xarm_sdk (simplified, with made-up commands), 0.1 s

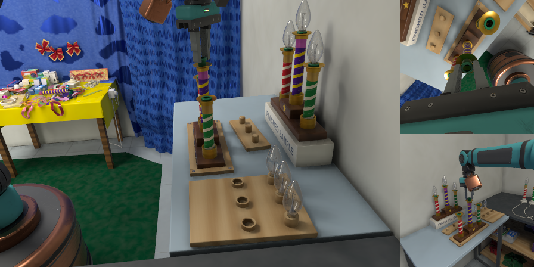R 802 -125 257, 1 1 -100, -70 -72 -1, 24. Camera 739 -896 430, 5 89 -45, 99 -9 -6
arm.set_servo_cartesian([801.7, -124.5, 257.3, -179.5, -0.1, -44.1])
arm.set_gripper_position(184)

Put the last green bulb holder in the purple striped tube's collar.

arm.set_servo_cartesian([801.9, -124.7, 253.3, -179.8, 0.3, -44.1])
arm.set_gripper_position(0)
